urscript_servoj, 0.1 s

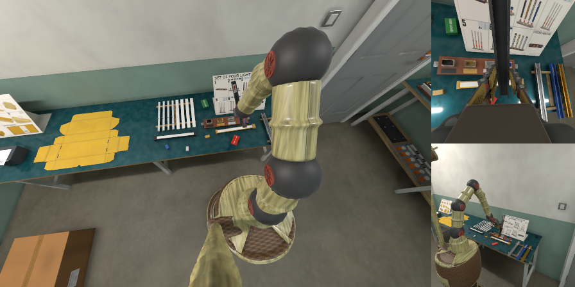R joints 3 15 26 118 36 -17 -45, 610 -73 947, 55 -19 -81, 0 -97 23, 29. Torso joints 256. Base. Head -9 64. Camera 39 180 1726, 43 -6 -90, -15 -99 0
servoj([0.0444, 0.2569, 0.4563, 2.0591, 0.6253, -0.2911, -0.7768])
rq_move(199)
set_torso([0.256])
set_base([0.000, 0.000, 0.0000])
set_head([-0.1508, 1.1206])

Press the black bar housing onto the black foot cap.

servoj([-0.1385, 0.2675, 0.5633, 2.0451, 0.6368, -0.6116, -0.6140])
rq_move(218)
set_base([0.000, 0.000, -0.0001])
